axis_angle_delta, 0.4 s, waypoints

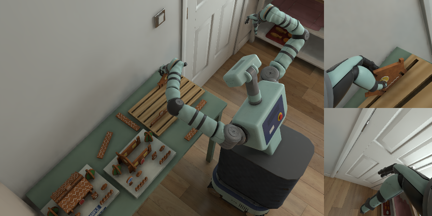R 378 -412 294, 0 0 -100, 87 -50 0, 81, tips 13 -10 103, 18 89 104, 3 90 105. L 687 21 82, 0 0 -100, -99 13 0, 20, tips 13 -23 105, 17 -56 105, 3 -55 105. Base. Camera -87 1036 1647, 35 -43 -83, -81 -58 -4

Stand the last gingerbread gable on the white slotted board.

right position: 0.0 0.0 0.0; rotation: -0.99 0.15 0.02 0.1
left position: 0.0 0.0 0.0; gripper: 0.5; thumb: 0.0 -0.9 0.0; index: 0.0 0.8 0.0; middle: 0.0 0.7 0.1
base: 0.0 0.0 0.0
